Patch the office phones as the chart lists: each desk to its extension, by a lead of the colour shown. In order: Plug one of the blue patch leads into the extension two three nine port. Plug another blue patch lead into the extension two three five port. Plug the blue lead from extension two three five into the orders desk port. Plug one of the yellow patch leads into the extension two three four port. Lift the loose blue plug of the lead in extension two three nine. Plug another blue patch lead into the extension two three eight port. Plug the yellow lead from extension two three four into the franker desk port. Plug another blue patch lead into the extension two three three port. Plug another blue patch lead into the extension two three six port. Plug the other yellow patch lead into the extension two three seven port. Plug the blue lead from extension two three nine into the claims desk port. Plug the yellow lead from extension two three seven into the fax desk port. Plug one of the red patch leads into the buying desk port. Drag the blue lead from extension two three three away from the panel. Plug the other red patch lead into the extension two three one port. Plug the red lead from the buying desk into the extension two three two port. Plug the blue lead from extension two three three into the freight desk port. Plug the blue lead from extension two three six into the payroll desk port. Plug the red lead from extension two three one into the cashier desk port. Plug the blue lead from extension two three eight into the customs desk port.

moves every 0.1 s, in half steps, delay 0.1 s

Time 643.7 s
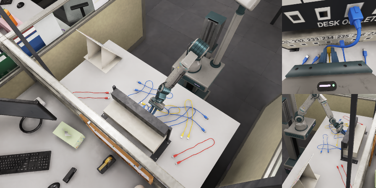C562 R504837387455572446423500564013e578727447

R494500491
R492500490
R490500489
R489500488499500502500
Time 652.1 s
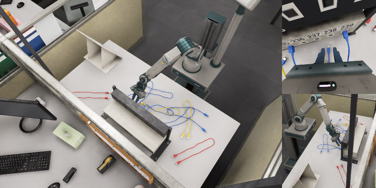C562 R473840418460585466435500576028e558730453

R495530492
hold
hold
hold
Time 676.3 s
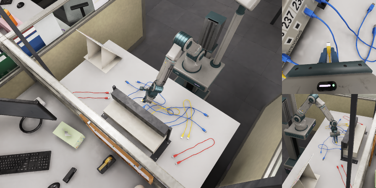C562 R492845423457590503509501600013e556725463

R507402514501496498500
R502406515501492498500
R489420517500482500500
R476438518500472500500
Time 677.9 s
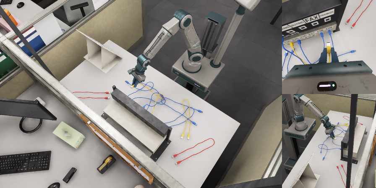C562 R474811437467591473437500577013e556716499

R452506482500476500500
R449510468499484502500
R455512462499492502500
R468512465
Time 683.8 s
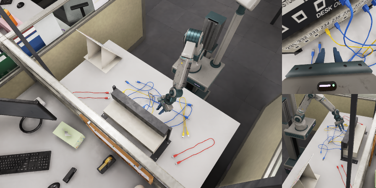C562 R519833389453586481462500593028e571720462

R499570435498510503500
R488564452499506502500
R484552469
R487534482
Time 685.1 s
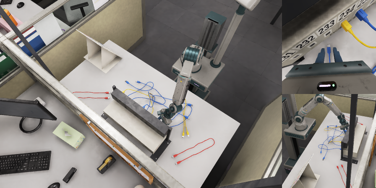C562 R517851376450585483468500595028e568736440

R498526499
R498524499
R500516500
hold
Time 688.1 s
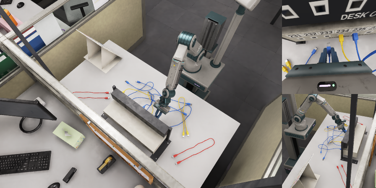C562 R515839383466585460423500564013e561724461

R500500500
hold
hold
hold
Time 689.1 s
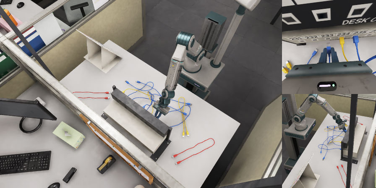C562 R514838381466585460423500564013e559725461

R489500484
R492500490499500502500
R493498493
R494498491
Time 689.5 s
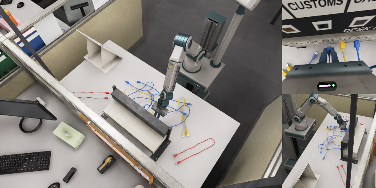C562 R512838378466585459423500564013e556727461

R491500492
R490498489
R490498486
R488500485
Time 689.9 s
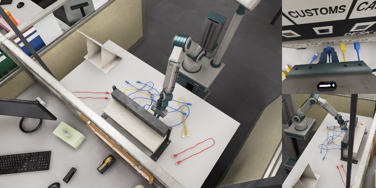C562 R510839377466585460423500564013e554728460

R488500485
R487500482
R486502484
R492500490
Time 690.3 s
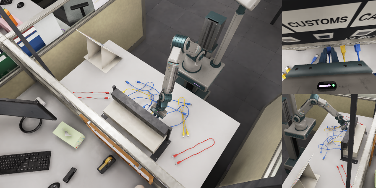C562 R509839376466585460423499564013e553729460

R496500495
R502498501
hold
R502498501
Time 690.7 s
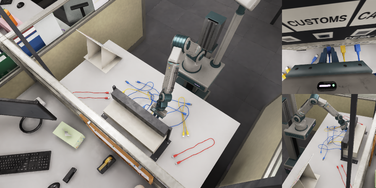C562 R509839376466585460423500564013e553728460

hold
hold
R502498501500500500515
hold
hold
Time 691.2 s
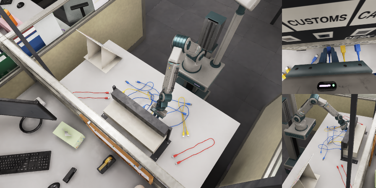C562 R510839376466585460423500564015e554728460

hold
hold
hold
R506492509
R518478524
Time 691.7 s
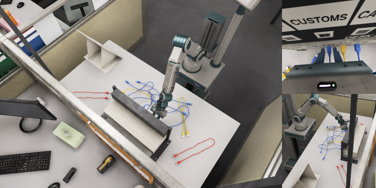C562 R510838376466585460423500564028e554728460

R532464535500494500500
R540458538499484502500
R540464530497476501500
R536476521497468501500
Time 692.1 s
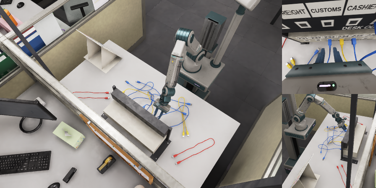C562 R516831383468584457419499558028e558722467

R533484512497464501500
R529488507496462502500
R528488504496462502500
R528490504496460500500
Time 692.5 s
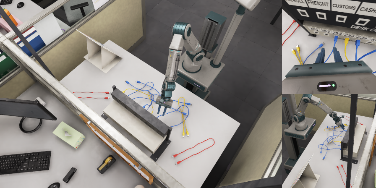C562 R523828385479583448407499536028e555720478

R528492504496460500500e423534565
R527490503494460501500e419542564
R529490502494460501500e418550561
R528490504496460500500e417560559
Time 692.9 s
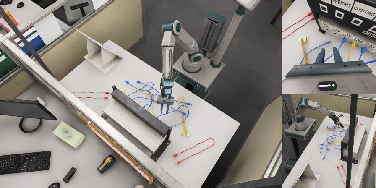C562 R529826386494581442400499509028e541726490

R529492507497460498500e421568554
R529490507496460500500
R530490505494460498500
R532492506494460498500
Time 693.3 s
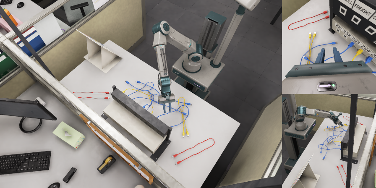C562 R535824387511580441402499480028e525738501

R531494508495460497500
R532496509497460498500
R537498509497460498500
R540498509497458498500
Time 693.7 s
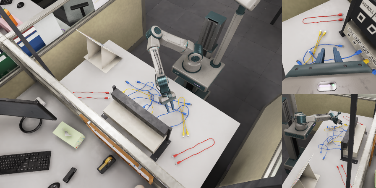C562 R542823389529577444411500454028e514754506

R540500511495458497500
R542502513496460495500
R544506514498462496500
R550510515498460496500
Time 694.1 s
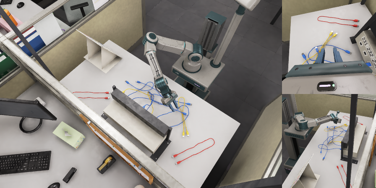C562 R550823391546575453428500430028e507768505

R556518517497460498500
R563524521498460496500e485552471
R567536521498462496500e488556464
R565550520498464496500
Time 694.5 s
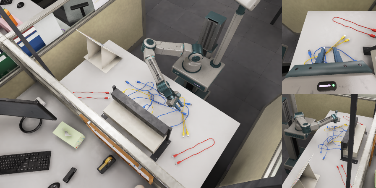C562 R562827395559573467451500413028e504778500

R551564516499472497500
R530578509501482498500
R512578503500492500500
R503566499e496538491
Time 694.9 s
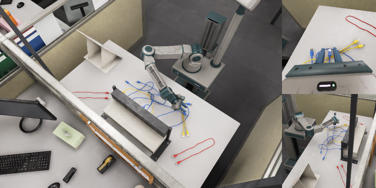C562 R571841397566572477467500406028e502788493

R500544500
hold
R499504502
hold
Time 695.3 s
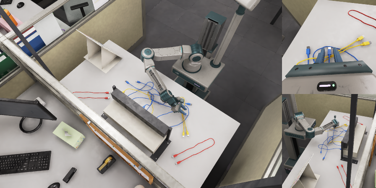C562 R572849397566572477468500405028e501794492

R500500500
R505502496502502501490
R514506493507504504500
R523508491509506508500
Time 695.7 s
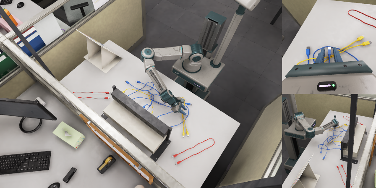C562 R572849397565573477466501406028e502793492

R527510491511506509500
R528510489512506510500
R526510488512506510500
R526512488512506510500
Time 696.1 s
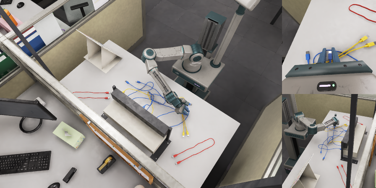C562 R578851395559579481462506408018e504786484

R525514490512506508500
R520518491510504506500e514486464
R513522494e506502475
R506524499503502502500e501508487
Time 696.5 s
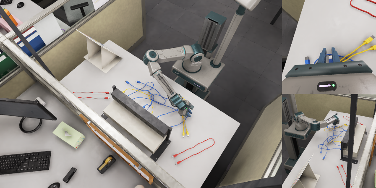C562 R582855393554583485459511409018e507780475

R501524498
R500520500
hold
hold
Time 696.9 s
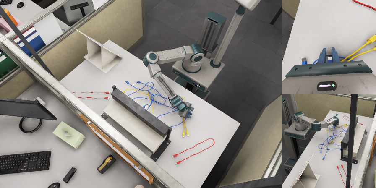C562 R583859393553583486458511410018e508782473

hold
R500500500500500500505
hold
R498502499
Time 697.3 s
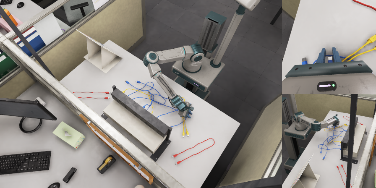C562 R583859393553583485458511410023e508782473

R491502504
R481502507
R474502512
R471502512
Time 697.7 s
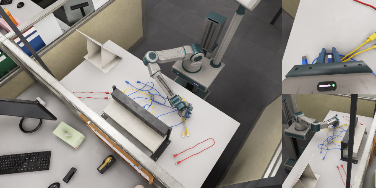C562 R581859394554583485458511410023e507782474

R472502511
R472502511
R474502512
R474502512
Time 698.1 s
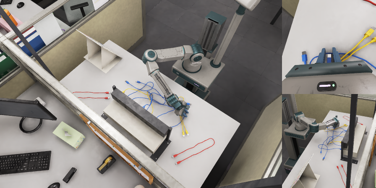C562 R575859396554583485458511410023e505783479

R483502508
hold
hold
hold
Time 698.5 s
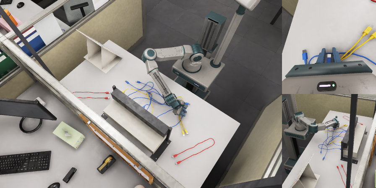C562 R573859397554583485458511410023e505783482

R499486502499502502497
R496474502498502503500
R488474507493504503500
R481488511492508505500e496488536
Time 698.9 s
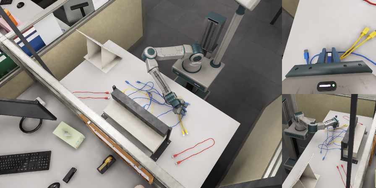C562 R572856398552584484457509410020e505781483

R474498514490510505500
R475502513488508507500
R483514508492506505503
R491524504496504502500
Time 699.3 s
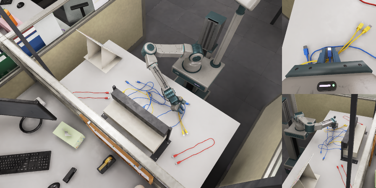C562 R567855400549584475452502412020e504778491

R492524505
R488514507
R491506506
hold
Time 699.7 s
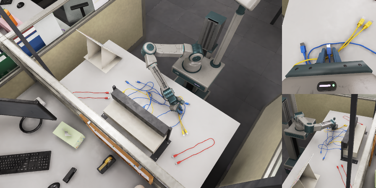C562 R565859401547584473451500413023e504779493

hold
R499502502500500500477
hold
hold
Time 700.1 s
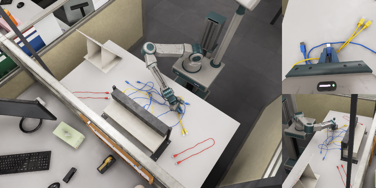C562 R565859401547584473451499413013e504780493

hold
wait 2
R500476500
R500448500
R492420505500506500500e509458530
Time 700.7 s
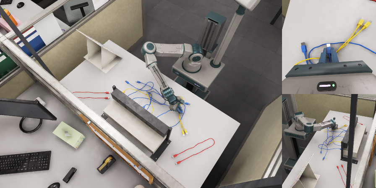C562 R565858401547584473451500413013e504779494

R482410510501516498500e511456545
R466420516499526497500e514454564
R457438520498534496500
R450456523498538496500
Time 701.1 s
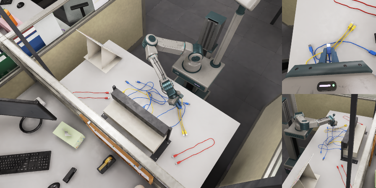C562 R560840404544583466439500421013e506770502

R447464523498540496500
R447468523497540498500
R446468522495540497500
R446470522497540498500
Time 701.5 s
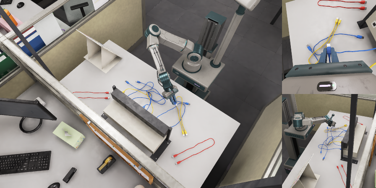C562 R550833408536582455421500438013e512760517

R446472522497540498500e537462554
R447476523497538498500e540460549
R446478525496538500500e545456545
R443480526496540500500
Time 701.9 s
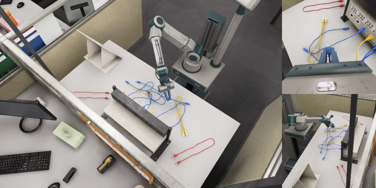C562 R539827413523580444407500462013e519752529

R444482524496540500500
R443486526496540500500
R443488526496540500500
R445490527496540500500
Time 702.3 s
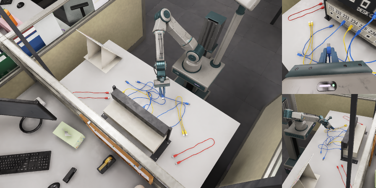C562 R526823419504577437400500494013e530741535

R443492526496540500500
R443496526497540501500
R442498527497540501500
R444500528496540502500
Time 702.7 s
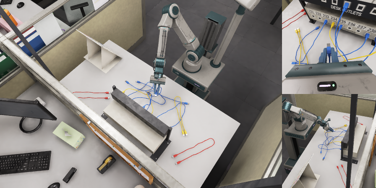C562 R516821423488576436402500519013e543729532

R444502528496542502500
R443502526496540502500
R441504522496538502500
R439510511496534502500
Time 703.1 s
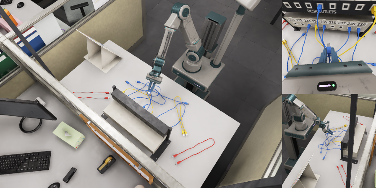C562 R503821430467573440413501549013e556717518

R439516494498528503500
R442524479499520502500e480508428
R443536463499512502500e453524437
R448546448e440534433
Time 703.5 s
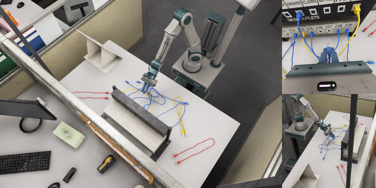C562 R490825428456572446423501563013e558715501

R461548435e446536428
R479544432e463532429
R503534436e485522431
R520526439e500514436
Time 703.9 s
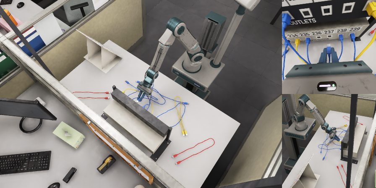C562 R483834415455572446423500564013e547722488

R523520449
R518514461
R508508479
hold
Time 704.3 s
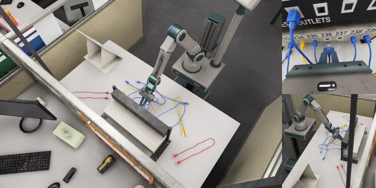C562 R487838405455572446423500564013e548724477

R500500500
hold
R499502497501500498500
R494506491504500498500
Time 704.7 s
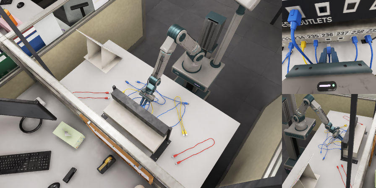C562 R487838405455572446423500564013e548724476

R488508485
R486504484
R487500487
R489500491
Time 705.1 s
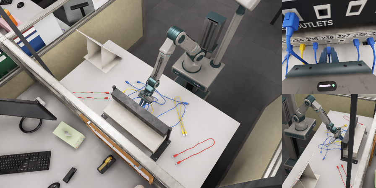C562 R485839403456573448423500564013e546726474

R492500490
R494500491
R495500492
R492500490
